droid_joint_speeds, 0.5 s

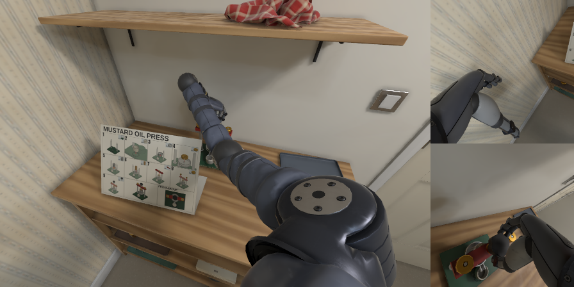R joints 57 24 5 56 -31 -114 81, 574 -553 218, 1 0 -100, -44 -90 0, 43, tips 14 17 124, 24 74 125, 6 74 125, -10 43 56, -22 42 51. L joints 88 51 -55 105 68 -98 45, 555 253 428, 0 0 -100, -100 0 0, 96, tips 15 12 123, 21 -106 124, 4 -106 125, -13 -107 122, -28 -104 102. Torso joints 799. Base. Head -47 41. Camera 107 -61 669, 51 -55 -66, -73 -68 0

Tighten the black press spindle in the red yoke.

[0.03, -0.01, 0.01, -0.05, -0.02, -0.02, 0.08, 0.71, 0.000, -0.009, 0.004, 0.000, 0.000, 0.000, 0.000, 0.004, 0.002, 0.000, 0.000, 0.000, 0.000, 0.000, 0.000, 0.00, 0.00, 0.00, 0.00, 0.00, 0.00, 0.00, 0.00, 0.000, 0.000, 0.000, 0.000, 0.000, 0.000, 0.000, 0.000, 0.000, 0.000, 0.000, 0.000, 0.000, 0.000, 0.000, 0.000, 0.000, 0.000, 0.000, 0.00, 0.00]
